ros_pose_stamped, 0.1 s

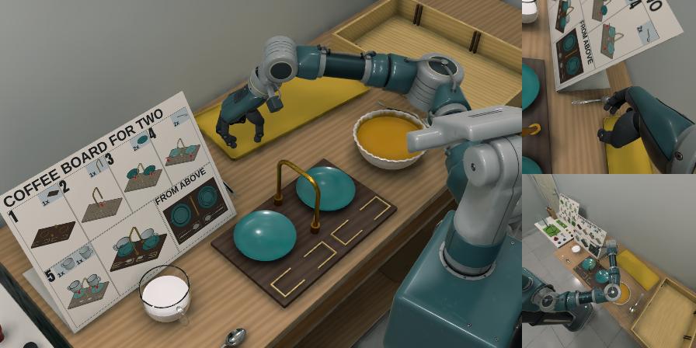R 605 -204 114, -9 -12 -99, 80 58 -14, 38, tips 15 20 124, 24 73 126, 6 73 125, -10 40 66, -21 39 60. Base. Camera -22 625 1090, 40 -56 -72, -82 -57 -1
pose: {position: {x: 0.6052, y: -0.2038, z: 0.1139}, orientation: {x: -0.450, y: -0.890, z: 0.072, w: 0.014}}
gripper: {position: 0.0381}
thumb: {thumb_x: 0.0154, thumb_y: 0.0200, thumb_z: 0.1244}
index: {index_x: 0.0239, index_y: 0.0729, index_z: 0.1255}
middle: {middle_x: 0.0060, middle_y: 0.0734, middle_z: 0.1246}
ring: {ring_x: -0.0099, ring_y: 0.0402, ring_z: 0.0664}
little: {little_x: -0.0209, little_y: 0.0393, little_z: 0.0597}
base: {forward: 0.0000, left: 0.0000, turn_left: 0.000}

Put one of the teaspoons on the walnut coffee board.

pose: {position: {x: 0.6286, y: -0.2022, z: 0.0921}, orientation: {x: -0.374, y: -0.923, z: 0.084, w: 0.015}}
thumb: {thumb_x: 0.0154, thumb_y: 0.0201, thumb_z: 0.1245}
index: {index_x: 0.0239, index_y: 0.0726, index_z: 0.1257}
middle: {middle_x: 0.0060, middle_y: 0.0736, middle_z: 0.1246}
ring: {ring_x: -0.0102, ring_y: 0.0403, ring_z: 0.0668}
little: {little_x: -0.0205, little_y: 0.0394, little_z: 0.0597}
base: {forward: 0.0001, left: -0.0002, turn_left: 0.000}
